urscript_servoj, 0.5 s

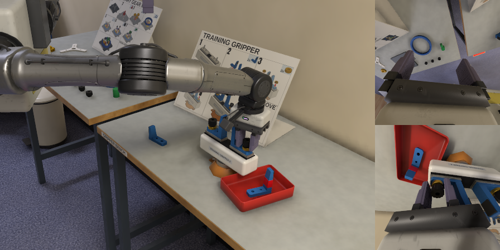R joints 99 21 -121 63 -69 70 162, 666 -190 131, 0 0 -100, -80 59 0, 29. L joints -8 111 18 113 113 -89 28, 392 453 340, 0 0 -100, 0 -100 0, 94. Torso joints 357. Base. Camera 432 -1179 745, 6 87 -49, 100 -6 2
servoj([1.7243, 0.3747, -2.1044, 1.0974, -1.2076, 1.2259, 2.8261]) # right
rq_move(175) # right
servoj([-0.1427, 1.9458, 0.3057, 1.9734, 1.9701, -1.5592, 0.4860]) # left
rq_move(0) # left
set_torso([0.357])
set_base([0.000, 0.000, 0.0000])

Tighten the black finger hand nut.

servoj([1.7025, 0.3856, -2.0547, 1.0971, -1.2514, 1.2507, 2.3340]) # right
rq_move(166) # right
set_base([0.000, 0.000, 0.0004])
